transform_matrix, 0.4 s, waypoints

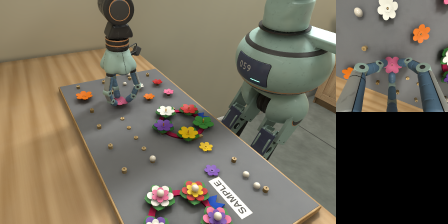R 534 -56 45, 1 -1 -100, -4 100 -1, 30, tips 0 -20 147, 20 12 146, -22 13 146. Base. Camera 752 558 437, -44 -70 -56, -86 50 5
matrix: -0.999 -0.043 0.006 0.534 -0.043 0.999 -0.006 -0.056 -0.006 -0.006 -1.000 0.045; gripper: 0.030; thumb: 0.000 -0.020 0.147; index: 0.020 0.012 0.146; middle: -0.022 0.013 0.146
base: 0.000 0.000 0.000

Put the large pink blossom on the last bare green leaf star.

gripper: 0.023; thumb: 0.000 -0.019 0.146; index: 0.019 0.010 0.146; middle: -0.017 0.010 0.146
